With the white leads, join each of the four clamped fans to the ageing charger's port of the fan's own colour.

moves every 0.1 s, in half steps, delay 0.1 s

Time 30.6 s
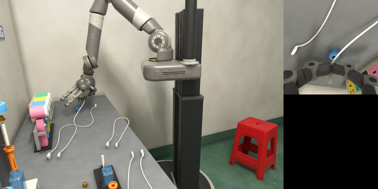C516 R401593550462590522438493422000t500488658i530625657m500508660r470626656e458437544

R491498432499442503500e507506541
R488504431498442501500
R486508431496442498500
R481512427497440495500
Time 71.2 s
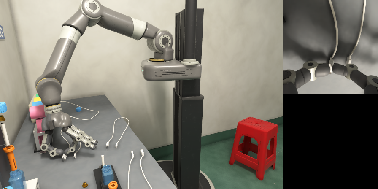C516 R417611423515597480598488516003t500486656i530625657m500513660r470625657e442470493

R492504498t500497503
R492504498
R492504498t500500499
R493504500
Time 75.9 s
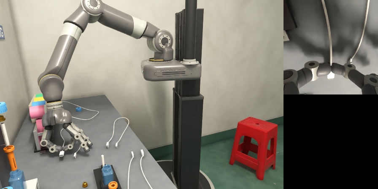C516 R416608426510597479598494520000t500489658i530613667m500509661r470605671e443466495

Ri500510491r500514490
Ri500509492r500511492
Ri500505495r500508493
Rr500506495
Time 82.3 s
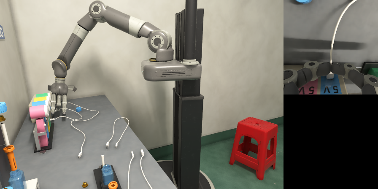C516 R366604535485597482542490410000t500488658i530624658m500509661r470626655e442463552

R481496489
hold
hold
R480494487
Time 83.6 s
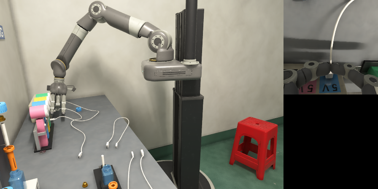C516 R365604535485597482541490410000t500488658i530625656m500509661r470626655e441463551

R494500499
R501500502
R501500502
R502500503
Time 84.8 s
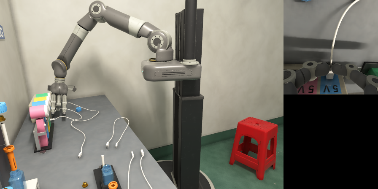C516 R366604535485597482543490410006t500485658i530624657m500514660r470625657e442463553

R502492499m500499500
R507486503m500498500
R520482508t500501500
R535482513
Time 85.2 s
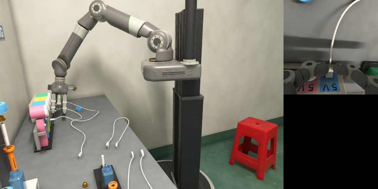C516 R367602536485597482543490410006t500484658i530624658m500514660r470624657e444460553

R548484519
R552488521
R533494514
R512500504499500498500
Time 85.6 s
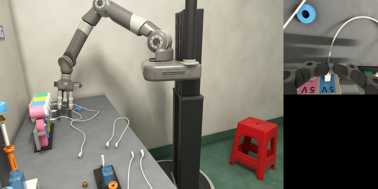C516 R377599540484597482543490410005t500485657i530624658m500513660r470624657e449454557

hold
hold
R521494477495494508500
R543492453491488515500
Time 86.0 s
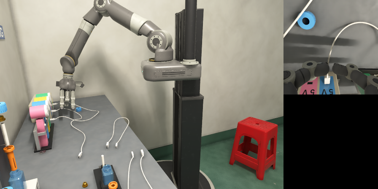C516 R378599539484597481543490411005t500485657i530624658m500513660r470624657e450453559

R555492431490480518500
R557492412489474517500
R560496401488472515500
R557498398490472511500
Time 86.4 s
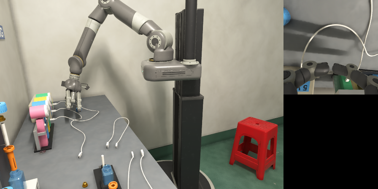C516 R390597522476593471559490420005t500485657i530624658m500513660r470624657e455450565

R553498398491470508500
R550500398492470505500
R550502398494472502500
R551504395496472501500
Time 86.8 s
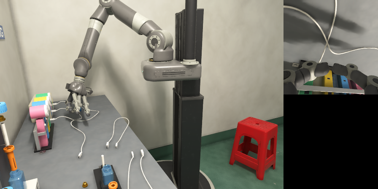C516 R402597499479589460576489435005t500485657i530624658m500513660r470624657e453451562

R548504394497472499500
R546504396499472498500
R546506396503472498500
R545508394505470497500
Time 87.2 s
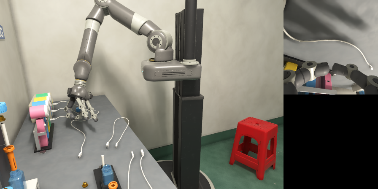C516 R413598476488589456588489453005t500485657i530624658m500513660r470624657e447451547

R544508392507472496500e484498391
R544508395509472496500e492496381
R543510393514472496500e498502377
R541514394518474495500e504508375
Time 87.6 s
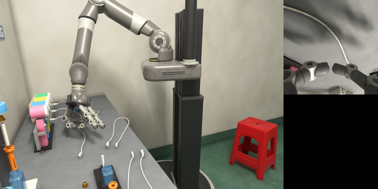C516 R423600452500592460596488473005t500485657i530624658m500513660r470624657e445452522

R539516403520476494500e514512371
R535518415521480496500e522514376
R526516433519488497500e525514395
R517514453516496499500e524512420
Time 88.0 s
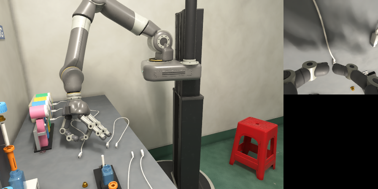C516 R432604432509597476598487488005t500485657i530624658m500513660r470624657e449455496

R509508477
R503502493503500501500
hold
hold
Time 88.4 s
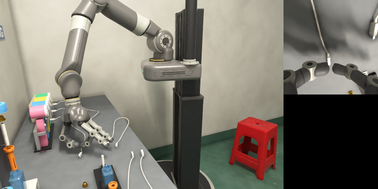C516 R434605428510598481599488488005t500485657i530624658m500513660r470624657e451456491

hold
hold
R499500503
R499500503
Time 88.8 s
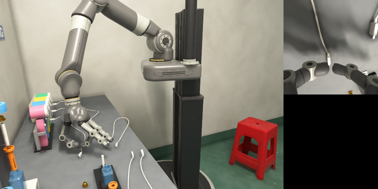C516 R434605428510598481599488488005t500485657i530624658m500513660r470624657e451456491

hold
hold
R501514497500496500500
R502526496500492500500
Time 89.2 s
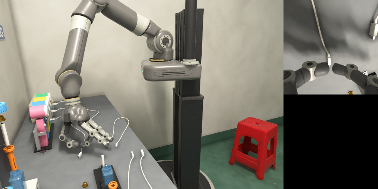C516 R433606428510598481599488488005t500485657i530624658m500513660r470624657e450457491

R501530497500494500500
R499524498
R496514498
R493504500
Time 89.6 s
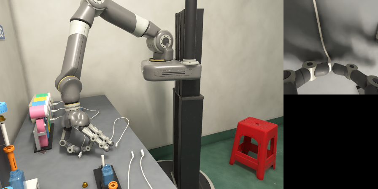C516 R434612427511598482599488492005t500485657i530624658m500513660r470624657e448461489

R488500500
R488500500
R491500501
R493500500
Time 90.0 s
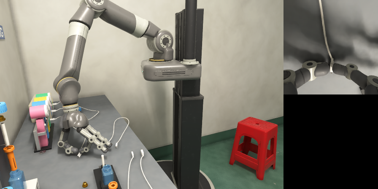C516 R431612427510598482599488492005t500485657i530624658m500513660r470624657e448462490

R493502500
R494504502
R494504502
R496504501
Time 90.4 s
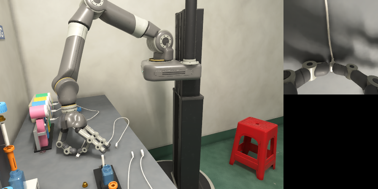C516 R430612427510598482599488492005t500485657i530624658m500513660r470624657e447463490

Rm500500501
hold
hold
R502502506502500506500
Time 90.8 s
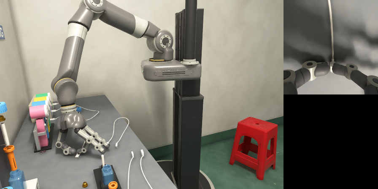C516 R429613427510598482599488492004t500485658i530624658m500513660r470624657e447463490

R503502515502502513500
R505502516m500501501
R505504516
R502506513
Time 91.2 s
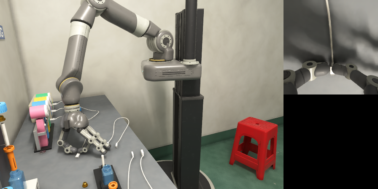C516 R430613430504598482599494491004t500485658i530624658m500512660r470624657e450460488

R500506507
R500504500
R501502497i500502498
R501504497
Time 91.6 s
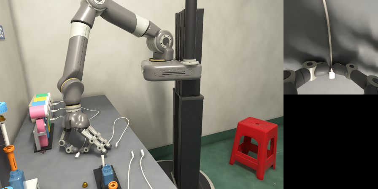C516 R430614431505598482599494491005t500485657i530624658m500513660r470624657e449461488

Ri500505495
R500504500t500499501i500502498
Ri500502498
Ri500501499
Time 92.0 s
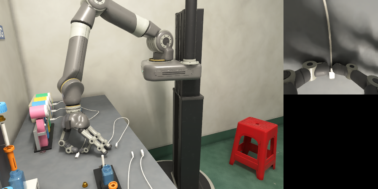C516 R430614431505598482599494491004t500485657i530625657m500513660r470624657e449461488

Ri500501499
Rt500503501m500496500
R501500497503500501500t500504501m500495500
R502498496507500500500i500500499m500495500
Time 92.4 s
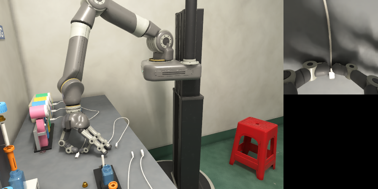C516 R430614431504598483599494491000t500487658i530624657m500511660r470624657e450461487

R502498496t500504501m500496500
Rt500501499i500501499m500496498r500499501
Rt500503498i500500499m500494496r500494505
Ri500499501m500493496r500493506
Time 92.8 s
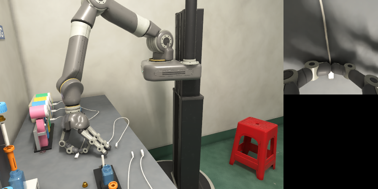C516 R430614430504599485599494491000t500488658i530620661m500509661r470623658e451460485

Ri500498502r500492506
Ri500498502r500492506
Ri500497502r500492506
Ri500496503m500494497r500492505
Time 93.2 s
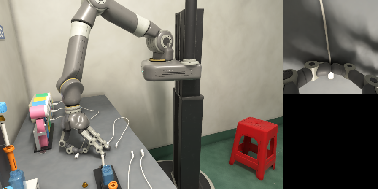C516 R430614430504599485599494490000t500488658i530616664m500509661r470613666e451460485

Ri500497502r500492505
Ri500498501r500493504
R500498500i500501499r500498501
R500494500i500503497r500504498
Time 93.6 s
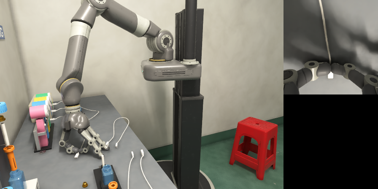C516 R431613430505599486599494490000t500488658i530612667m500509661r470605671e451460486

R498486501i500506496r500507496
R500474500i500507495r500507496
R500468500
hold
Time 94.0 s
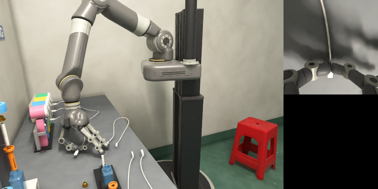C516 R430609430504599485599494490000t500488658i530616664m500509661r470613667e452457487

R500496500
hold
hold
hold
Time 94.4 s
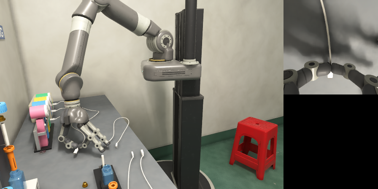C516 R430608430504599485599494490000t500488658i530618663m500509661r470613666e453456487

Ri500505495r500504496
Ri500506495r500512490
Ri500507493r500513490
Ri500505495r500508493
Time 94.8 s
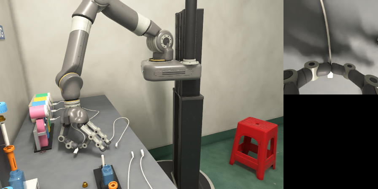C516 R430608430504599485599494490000t500488658i530623658m500509661r470623658e453456487

Rr500503497
Rr500502498
hold
hold
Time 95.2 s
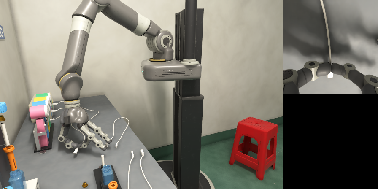C516 R430608430504599485599494490000t500488658i530626655m500509661r470624657e453456487

hold
R492478517485510503500
R483456533470524505500
R476454551465536509500
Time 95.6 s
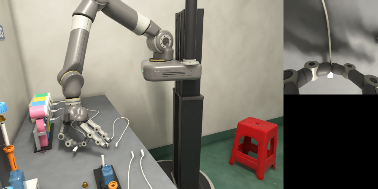C516 R428603433501597475598495482000t500488658i530626655m500509661r470626656e451452496

R473464561468544509500
R469476566476550511500
R463484572485554510500
R459492572493556507500
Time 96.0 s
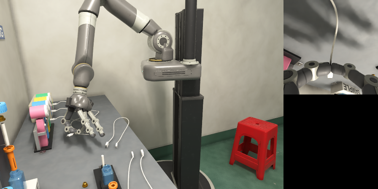C516 R421597447481590461585496448000t500488658i530626655m500509661r470626656e452445510

R456500572499556503500e517486486
R449508569505556497500e516492470
R443514566511556491500e517498449
R436520556515548486500
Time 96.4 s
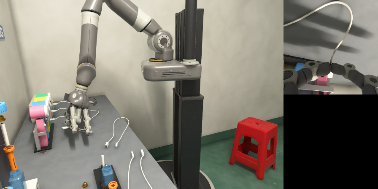C516 R409599463468591475555496417000t500488658i530626655m500509661r470626656e455443505

R435524543515538483500
R444522524511524483500
R457518511507508486500
R477510505506500491500
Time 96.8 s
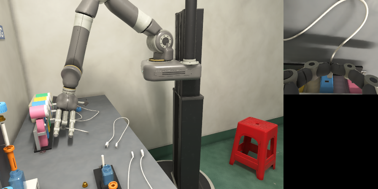C516 R397604470476596488538497408000t500488658i530626655m500509661r470626656e454448496

hold
hold
hold
hold
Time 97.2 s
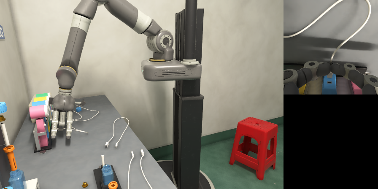C516 R397604470478597489538498408000t500488658i530626655m500509661r470626656e454449494

R492502495504500502500
R486502493507500503500
R485500491
R485500495
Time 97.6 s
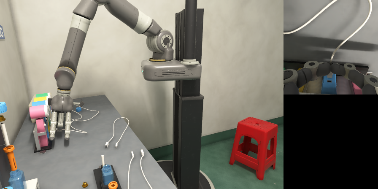C516 R394604469476597492538501408000t500488658i530626655m500509661r470626656e455450490

R490502499
R494502499
R496500498501500502500
R493498497
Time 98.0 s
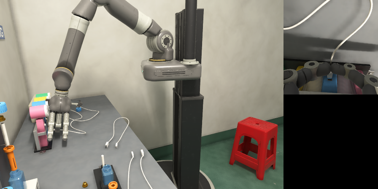C516 R393605468476597492538502408000t500488658i530626655m500509661r470626656e455451489

R493496497499498503500
R492494495498498504500
R491494497
hold
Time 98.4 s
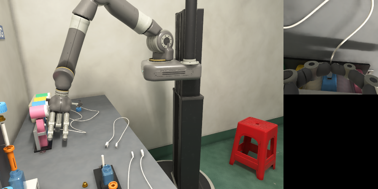C516 R393604468475596491539502408000t500488658i530626655m500509660r470626656e455451490

hold
R491498497499500503500
R490498495498500504500
R490498495498498504500
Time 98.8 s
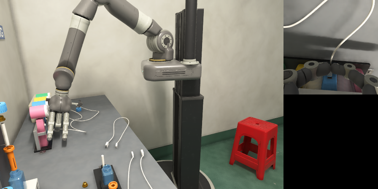C516 R392604468474596491539502408000t500488658i530626655m500509660r470626656e455451490

hold
hold
hold
R488496493499500503500
R485496491497498507500
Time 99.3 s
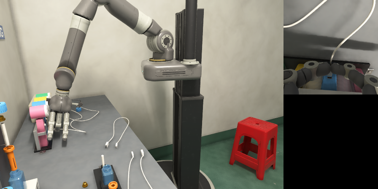C516 R392604468473596491539502408000t500488658i530626655m500509660r470626656e455451490

R479496490497498509500
R472494487497498507500
R469492485
hold
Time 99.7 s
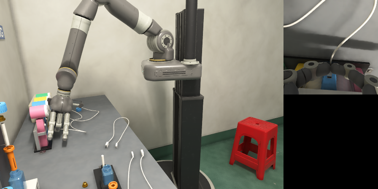C516 R392604468471595489539502408000t500487658i530626655m500509660r470626656e455451491

Rt500503499
hold
hold
R476498489501498502500
R484500494502500496500
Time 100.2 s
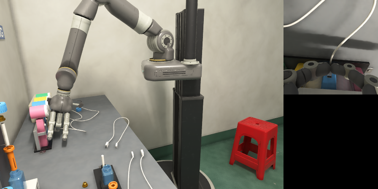C516 R392604468471595489539502408000t500487658i530626655m500509660r470626656e455451491

R492502498503500493500
R498502501503500493500
R505502504502500496500
R510500505
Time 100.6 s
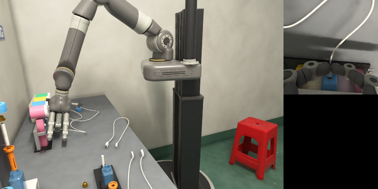C516 R392604468476597492539502408000t500487658i530626655m500509660r470626656e455451489

R510498505
hold
hold
hold
